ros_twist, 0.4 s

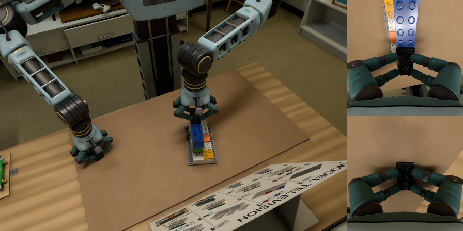R 371 -407 6, 0 0 -100, 33 -94 0, 20, tips 19 -18 110, 19 18 110, -19 18 110, -19 -18 110. L 453 -70 120, 1 2 -100, -34 -94 -2, 19, tips 19 15 107, 19 -20 109, -19 -20 109, -19 19 108. Base. Camera 879 -294 682, -62 22 -75, 39 92 -5

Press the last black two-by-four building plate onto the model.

right_twist: {linear: {x: 0.002, y: 0.001, z: -0.001}, angular: {x: 0.00, y: 0.00, z: 0.00}}
right_gripper: {position: 0.005}
right_thumb: {thumb_x: 0.000, thumb_y: 0.005, thumb_z: -0.003}
right_index: {index_x: 0.000, index_y: -0.007, index_z: -0.003}
right_middle: {middle_x: 0.000, middle_y: -0.007, middle_z: -0.003}
right_ring: {ring_x: 0.000, ring_y: 0.009, ring_z: -0.004}
left_twist: {linear: {x: -0.017, y: 0.025, z: 0.057}, angular: {x: 0.00, y: 0.00, z: 0.00}}
left_gripper: {position: 0.036}
left_thumb: {thumb_x: 0.000, thumb_y: 0.021, thumb_z: 0.007}
left_index: {index_x: 0.000, index_y: -0.009, index_z: 0.002}
left_middle: {middle_x: 0.000, middle_y: -0.008, middle_z: 0.003}
left_ring: {ring_x: 0.000, ring_y: 0.012, ring_z: 0.003}
cmd_vel: {linear: {x: 0.000, y: 0.000}, angular: {z: 0.000}}
